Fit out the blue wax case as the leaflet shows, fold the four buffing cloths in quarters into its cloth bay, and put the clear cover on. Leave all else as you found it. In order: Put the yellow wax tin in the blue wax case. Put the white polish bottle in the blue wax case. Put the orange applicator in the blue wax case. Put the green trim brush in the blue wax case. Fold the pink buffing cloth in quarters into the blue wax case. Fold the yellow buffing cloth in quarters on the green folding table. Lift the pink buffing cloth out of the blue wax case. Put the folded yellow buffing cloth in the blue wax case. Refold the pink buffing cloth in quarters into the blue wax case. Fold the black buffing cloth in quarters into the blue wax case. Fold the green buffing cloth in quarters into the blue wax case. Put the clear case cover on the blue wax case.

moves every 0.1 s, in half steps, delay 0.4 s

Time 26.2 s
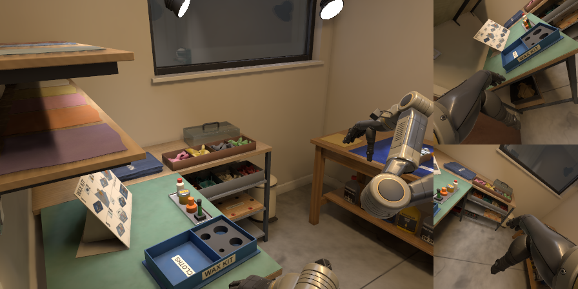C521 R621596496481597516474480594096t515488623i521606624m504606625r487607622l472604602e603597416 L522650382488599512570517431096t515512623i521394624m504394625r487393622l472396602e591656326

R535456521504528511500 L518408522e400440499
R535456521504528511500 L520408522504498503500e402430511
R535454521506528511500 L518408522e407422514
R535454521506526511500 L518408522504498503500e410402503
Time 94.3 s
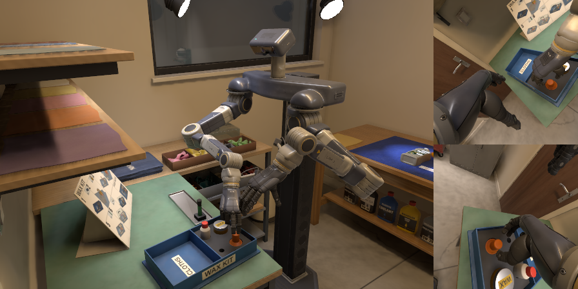C521 R513661483500600500496500400042t515518624i524575625m506576625r490540566l479539559e469609575 L532628454500600500597500524096t515512623i521394624m504394625r487393622l472396602e620620477

R454500566502510500500
R454500566500512500500
R454500566500512500500e476504571
R454500566502510500500e478500569
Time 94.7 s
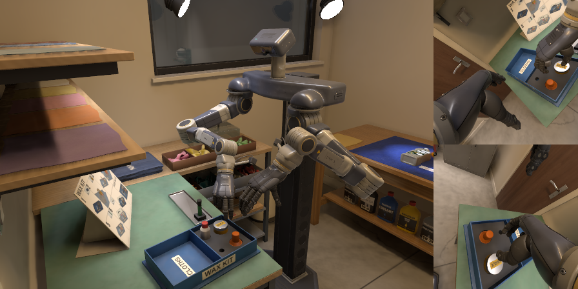C521 R505657494500600499490499401042t515518624i524575625m506576625r490540566l479539559e462609587 L532628454500600500597500524096t515512623i521394624m504394625r487393622l472396602e620620477

R454500566502510500500e484504572
R455502564500510500500e488502573
R455500564500510500500
R452500566502510500500
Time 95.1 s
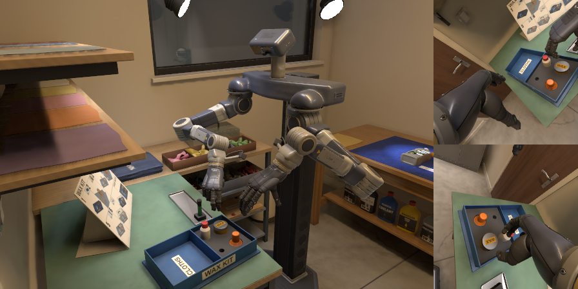C521 R494657510500600500480500402042t515518624i524575625m506576625r490540566l479539559e456610603 L532628454500600500597500523096t515512623i521394624m504394625r487393622l472396602e620620477

R454506566502512500500
R460524557500510500500
R469542545500506500500e513514558
R483562525500504500500e514522533
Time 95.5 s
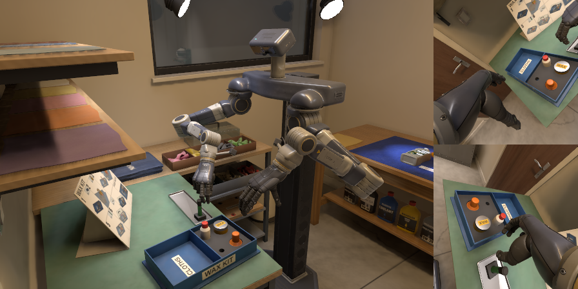C521 R485657522500600499474499403042t515518624i524575625m506576625r490540566l479539559e455611620 L532628454500600500597500524096t515512623i521394624m504394625r487393622l472396602e620620477

R496572509e518532514
R502562502
R502542502
R502522502
